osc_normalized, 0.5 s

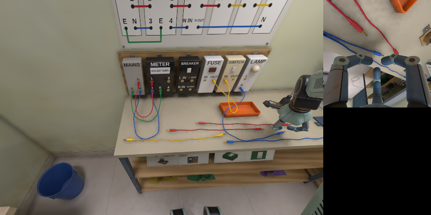R 389 -358 60, 8 -32 -94, 22 -92 33, 22, tips 0 -19 133, 16 9 132, -16 9 133. Base. Camera 75 205 535, 70 -4 -72, -6 -100 0

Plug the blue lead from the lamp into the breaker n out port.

[-0.020, -0.057, -0.007, -0.002, 0.002, -0.033, 0.70, 0.000, 0.013, 0.016, 0.000, 0.000, 0.000, 0.000, 0.000, 0.000, 0.000, 0.000, 0.000]
